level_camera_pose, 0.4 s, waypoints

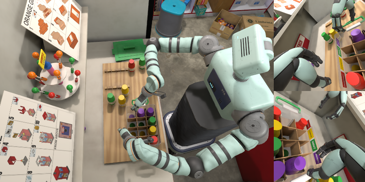R 26 939 361, -8 100 4, -74 -3 -67, 42, tips 13 12 104, 18 66 105, 3 67 105. L -39 895 181, 0 100 0, 62 0 -78, 40, tips 12 -13 105, 18 -65 106, 4 -66 105. Base. Camera 1109, 1 90 44, 100 -1 0
R506735340492600504426497433042t500500500i500500500m500500500 L490724295500600500562500422040t500500500i500500500m500500500 B500500500

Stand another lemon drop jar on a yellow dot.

R492731352483598508446497416047t500498500i500503500m500503500 Lt500501500
